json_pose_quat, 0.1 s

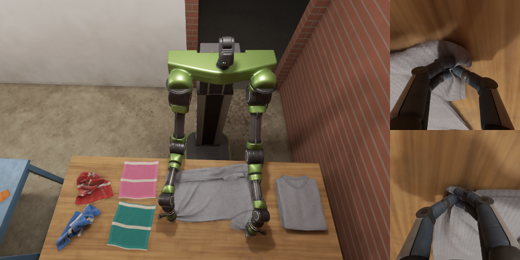R 678 -291 804, 1 0 -100, -96 -29 -1, 0, tips 0 -4 145, 12 6 147, -12 6 145. L 764 199 803, 1 0 -100, 89 -45 1, 0, tips 0 4 140, 12 -8 144, -12 -8 144. Base. Camera 798 -151 2293, -46 1 -89, 1 100 0
{"right": {"position": [0.678, -0.291, 0.804], "rotation": [0.002, -0.804, 0.594, -0.004], "gripper": 0.000, "thumb": [0.000, -0.004, 0.145], "index": [0.012, 0.006, 0.147], "middle": [-0.012, 0.006, 0.145]}, "left": {"position": [0.764, 0.199, 0.803], "rotation": [0.003, 0.851, 0.524, 0.003], "gripper": 0.000, "thumb": [0.000, 0.004, 0.140], "index": [0.012, -0.008, 0.144], "middle": [-0.012, -0.008, 0.144]}, "base": [0.000, 0.000, 0.000]}

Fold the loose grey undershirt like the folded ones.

{"right": {"position": [0.676, -0.291, 0.822], "rotation": [0.006, -0.807, 0.591, -0.010], "thumb": [0.000, 0.021, 0.129], "index": [0.012, -0.017, 0.135], "middle": [-0.012, -0.010, 0.137]}, "left": {"position": [0.761, 0.201, 0.823], "rotation": [0.005, 0.851, 0.524, 0.008], "thumb": [0.000, -0.010, 0.132], "index": [0.012, 0.005, 0.138], "middle": [-0.012, 0.005, 0.138]}}
